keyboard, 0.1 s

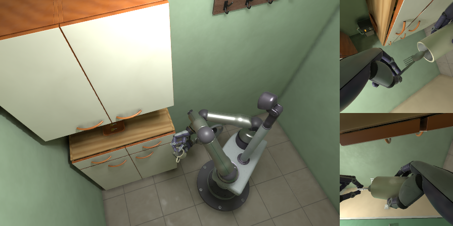R 14 1613 632, -3 -66 -75, -94 28 -20, 64, tips 17 13 137, 26 94 138, 5 93 138, -15 87 134. L -11 1440 586, -24 38 -89, 92 -20 -33, 6, tips 17 -41 137, 24 -64 137, 5 -62 138, -11 -27 71. Camera 2414, -4 85 53, 100 4 0

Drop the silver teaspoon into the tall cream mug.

R> x15 L> d5 f14 w5 x6
